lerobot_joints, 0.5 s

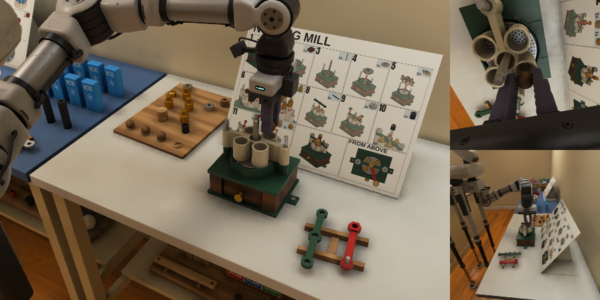R joints -2 109 85 92 71 94 9, 606 -381 160, 0 1 -100, 99 -17 0, 20. Torso joints 605. Base. Camera -114 -543 645, 75 27 -60, 33 -95 -1
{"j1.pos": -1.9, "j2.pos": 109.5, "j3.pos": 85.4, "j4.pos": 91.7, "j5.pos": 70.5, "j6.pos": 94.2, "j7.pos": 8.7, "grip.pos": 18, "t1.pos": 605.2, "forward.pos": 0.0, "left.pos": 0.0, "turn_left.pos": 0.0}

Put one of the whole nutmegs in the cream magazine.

{"j1.pos": -2.2, "j2.pos": 108.4, "j3.pos": 86.3, "j4.pos": 92.7, "j5.pos": 71.5, "j6.pos": 92.8, "j7.pos": 8.3, "grip.pos": 0, "t1.pos": 605.2, "forward.pos": -0.1, "left.pos": -0.1, "turn_left.pos": 0.0}
